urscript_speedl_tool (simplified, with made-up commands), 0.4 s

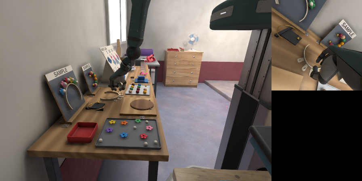R -96 288 784, 12 99 0, -94 12 32, 5, tips 18 32 107, 18 62 108, 6 43 74. Base. Camera 327, 0 34 94, 100 -1 0

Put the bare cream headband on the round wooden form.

speedl(in_tool([0.001, 0.000, 0.009, 0.00, 0.03, 0.03]), a=5)
rq_move(243)
set_thumb([0.000, 0.000, 0.000])
set_index([0.000, 0.000, 0.000])
set_middle([0.000, 0.000, 0.000])
set_base([0.000, 0.000, 0.000])
